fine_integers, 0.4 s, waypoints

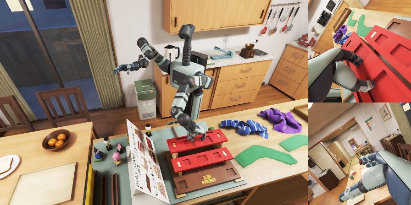R 586 -136 459, 87 49 -8, 49 -87 8, 81, tips 13 -10 103, 18 89 104, 3 90 105, -11 90 102. L 479 445 170, 0 2 -100, 86 -51 -1, 46, tips 13 -8 105, 20 -66 105, 6 -66 105, -9 -35 47. Base. Camera 1069 724 942, -52 -59 -62, -73 68 -3
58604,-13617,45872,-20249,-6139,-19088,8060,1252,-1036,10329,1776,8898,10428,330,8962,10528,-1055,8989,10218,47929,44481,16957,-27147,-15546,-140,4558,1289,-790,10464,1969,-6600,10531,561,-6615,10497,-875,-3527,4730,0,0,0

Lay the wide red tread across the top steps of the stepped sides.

58599,-13592,45881,-20240,-6137,-19099,8060,1251,-1032,10330,1776,8897,10428,329,8961,10529,-1056,8988,10219,47899,44475,16384,-27062,-15547,-234,4697,1290,-681,10464,1982,-6705,10530,541,-6720,10505,-873,-3530,4722,-66,43,3
